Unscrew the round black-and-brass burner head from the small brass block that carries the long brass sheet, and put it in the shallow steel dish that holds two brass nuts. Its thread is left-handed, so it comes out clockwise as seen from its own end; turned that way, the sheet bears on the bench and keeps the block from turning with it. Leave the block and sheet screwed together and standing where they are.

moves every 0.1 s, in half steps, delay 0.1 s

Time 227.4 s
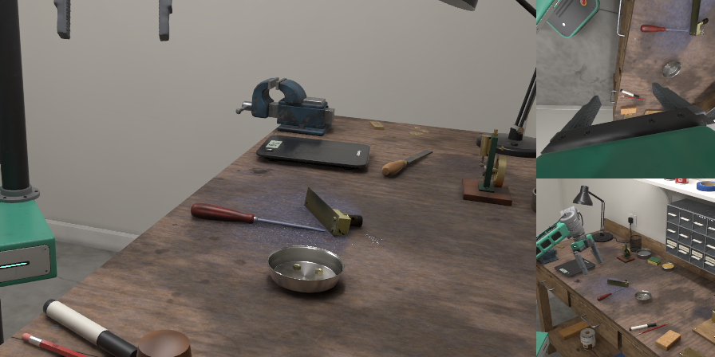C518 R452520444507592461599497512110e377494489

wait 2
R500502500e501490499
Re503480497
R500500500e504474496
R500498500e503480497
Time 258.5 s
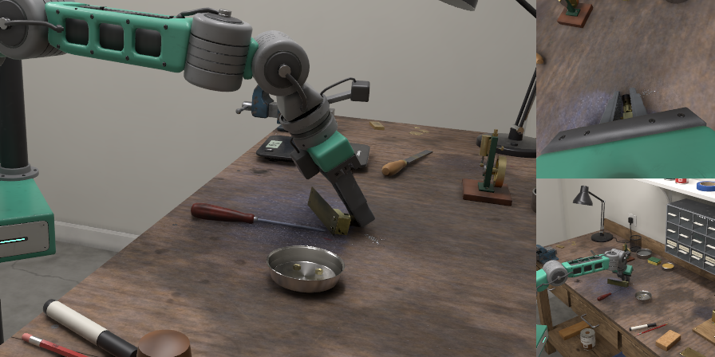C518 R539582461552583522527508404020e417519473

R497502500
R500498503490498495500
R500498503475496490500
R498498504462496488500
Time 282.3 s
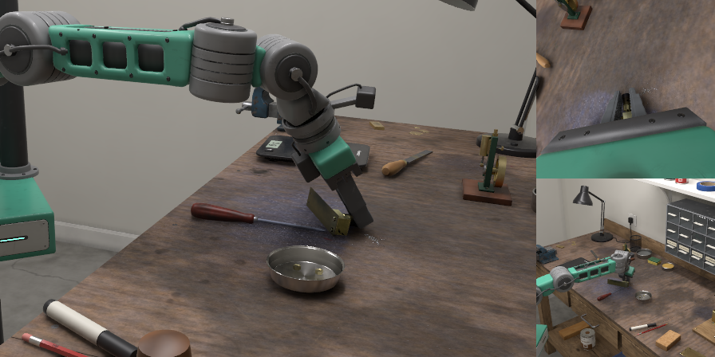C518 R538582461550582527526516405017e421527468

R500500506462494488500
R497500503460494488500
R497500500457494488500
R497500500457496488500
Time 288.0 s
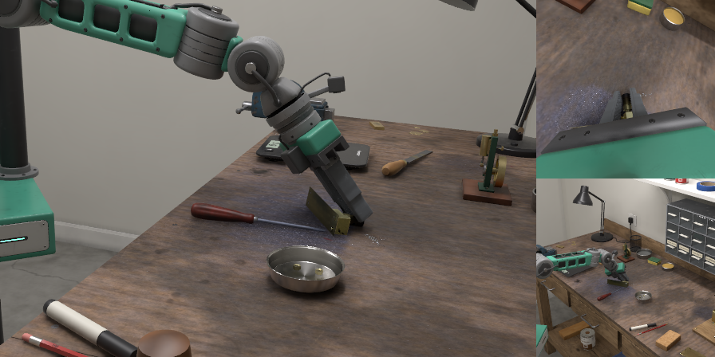C518 R538582462560579495531470410020e408510486

R500500497542506513500
R501500499540504512500
R501500499538504512500
R499500499535504512480
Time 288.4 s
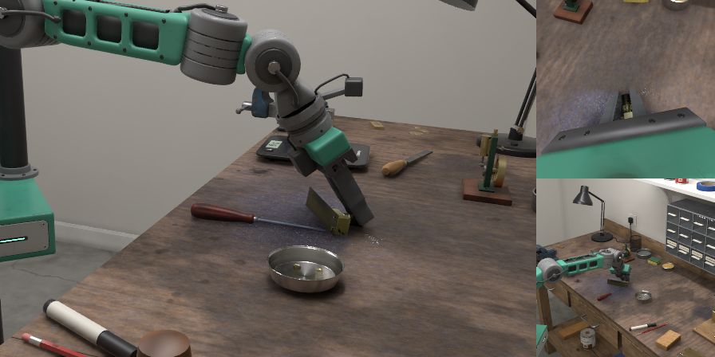C518 R539582461554583514528498404020e415517476

R496502498525502507500
hold
R500500503492498497500
R501498504474496492500e470438544
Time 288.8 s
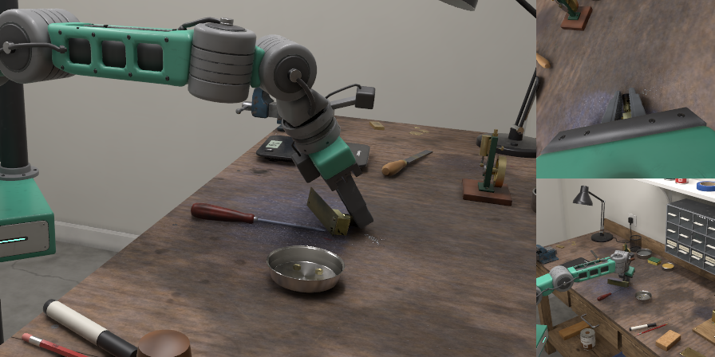C518 R538582461550582527526516405017e420527468

R498500504462494488500
R496500501460494488500
R497500500458494487500
R499500501460494488500
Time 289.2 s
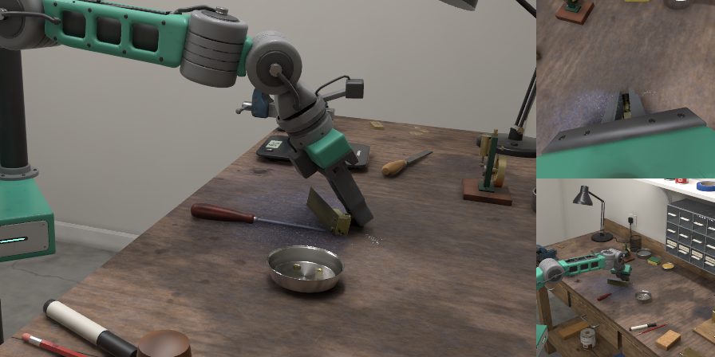C518 R538582461555583512530494405016e413515478

R497500503461496490500
R497500503464496490510
R497500503475498493504
hold
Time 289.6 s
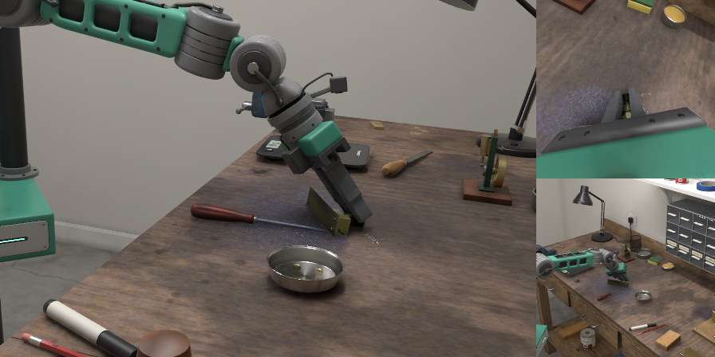C518 R538582462561579493532467411016e408509487

R500500497510502502500
R500500497526504508500
R502498496538506512500
R501498499539506513500
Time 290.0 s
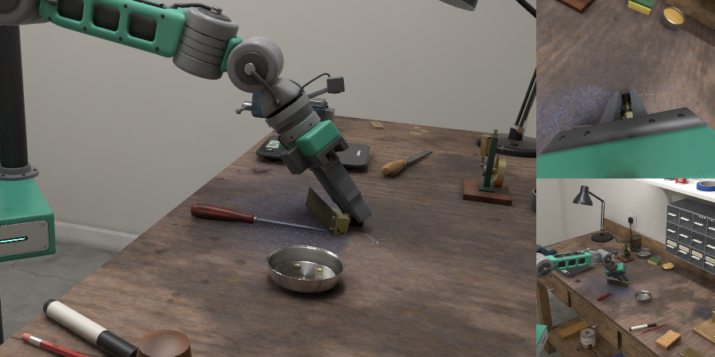C518 R538582462561579495531470410020e408510486

R500500497540506512500
R500500497540504512500
R500500497540504512500
R500502497536504510480
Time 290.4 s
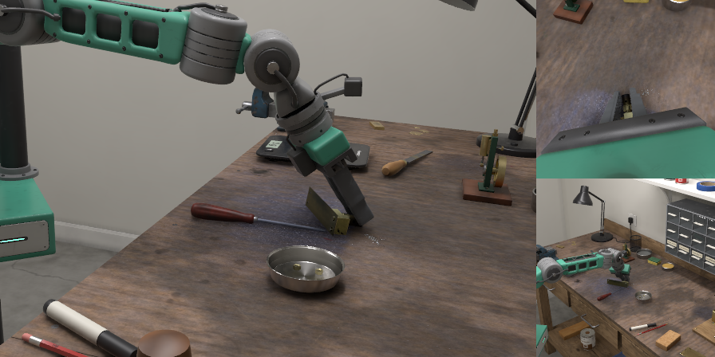C518 R538582461554583514529498404020e414517476

R499502499524502508500
R497502500511500503500
R500500503490498495500
R500500506475496490500e464430549
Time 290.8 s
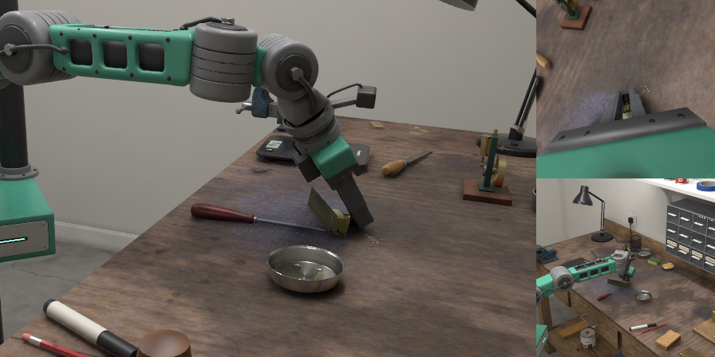C518 R538582461550582527526516405017e421527468

R497500506462494488500
R499500501460494488500
R497502500460494488500
R499502501460494488500
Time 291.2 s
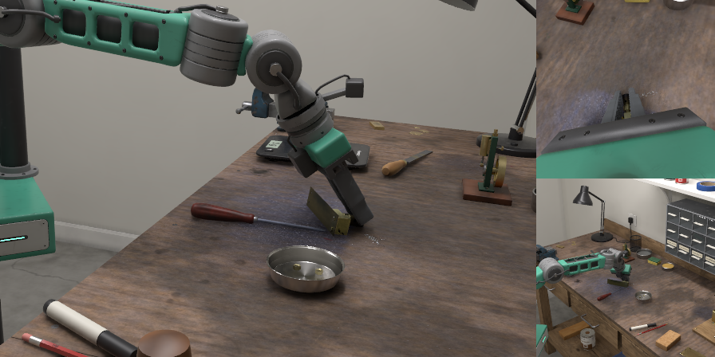C518 R539582461555583512530493405016e413515478

R497502503460496488500
R497502503464496490510
R497502500475498493504
R499502499490498498500
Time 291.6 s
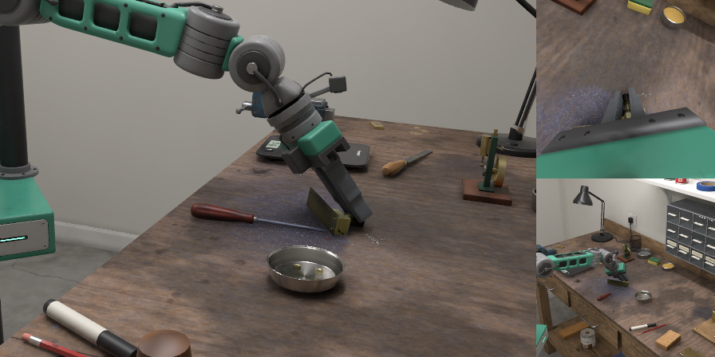C518 R538582462562578493532467411016e408509487

R500500500510502505500
R500502500528504510500
R500500497536506510500
R502498496540506512500
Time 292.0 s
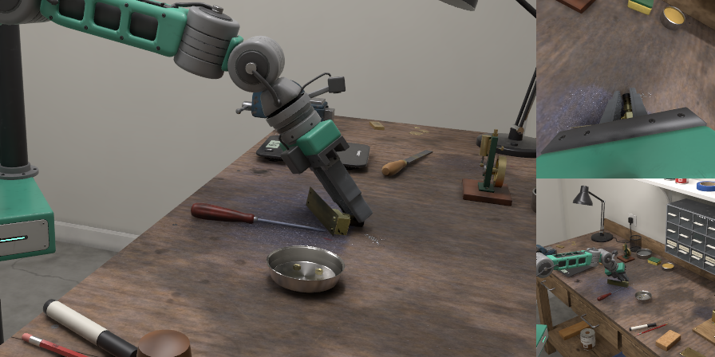C518 R538582462561579493532467411020e408509486

R501498499540506512500
R500500497540506512500
R500500497538504512500
R500500497535504512480
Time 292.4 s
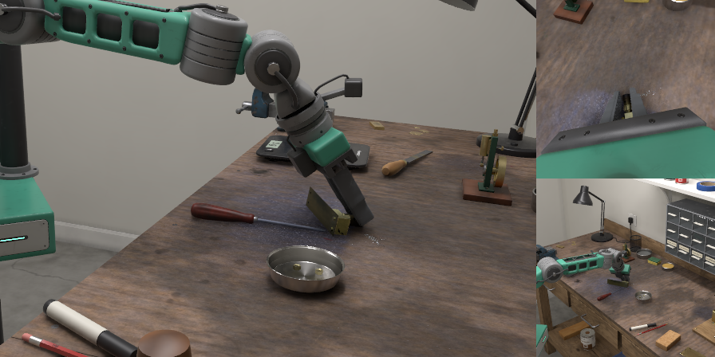C518 R538582461554583514528498404020e414516476

R499502499524502508500
hold
R500496503492498494500
R501498501475496490500
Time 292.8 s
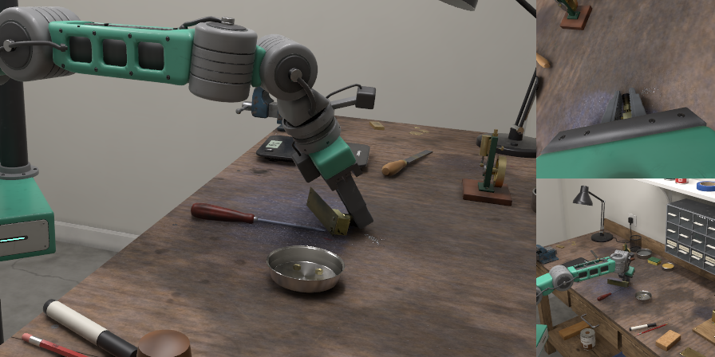C518 R538582461550582527526516405017e420526468

R498498504462494488500
R497500503460494488500
R497500503458494487500
R499500501460496488500
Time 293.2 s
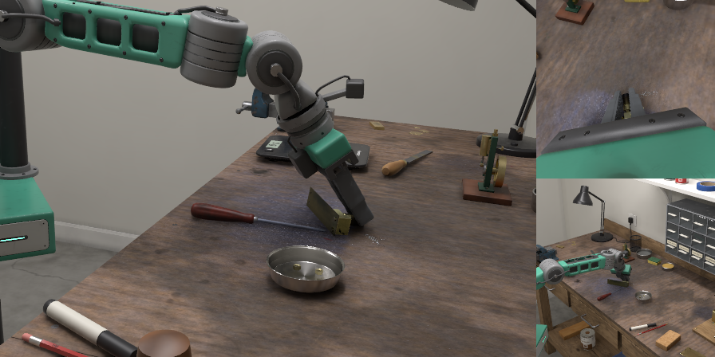C518 R539582461555583512530494405016e413516478

R497500500461496490500
R497500500464496490510
R497500500475496493504
hold
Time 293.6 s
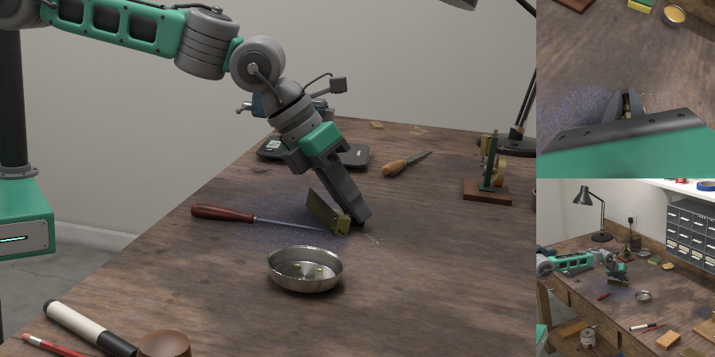C518 R538582462561579493532467411016e407510487

R501498499508502503500
R500498500526504508500
R500500497538506512500
R500500497540506512500
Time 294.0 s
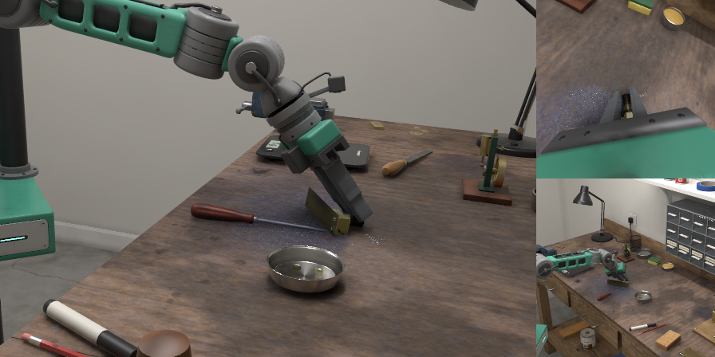C518 R538582462560580495532470410020e408511486

R500500497540506512500
R500500497540506512500
R500500497538506512500
R500500497533504510500
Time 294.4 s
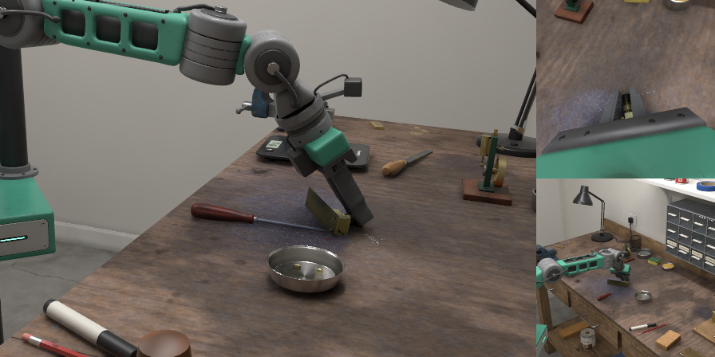C518 R538582461554583515528498404020e414517476

R499500499522502507500
hold
hold
hold
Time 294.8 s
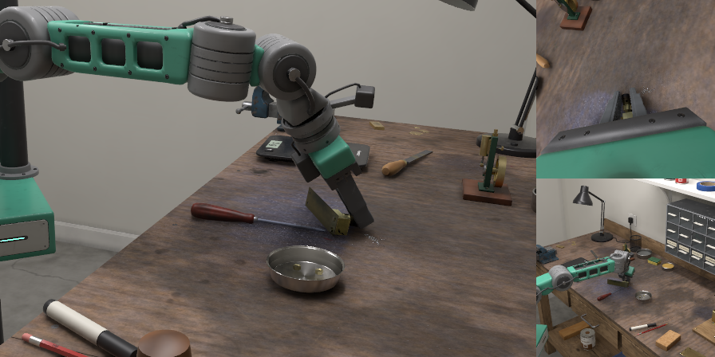C518 R538582461550582526526515405020e420526468

hold
R499500501503500500480
hold
R501500501489498497500
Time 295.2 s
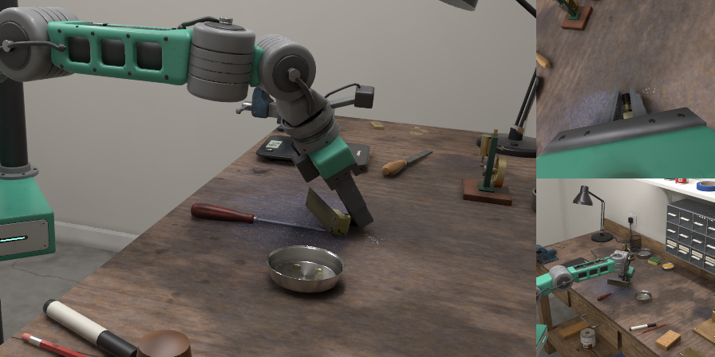C518 R538582461550582527526516405020e420526468

R503498503474496492500e468440548
R498498504462494488500
R497500500460494488500
R497500500457496488500
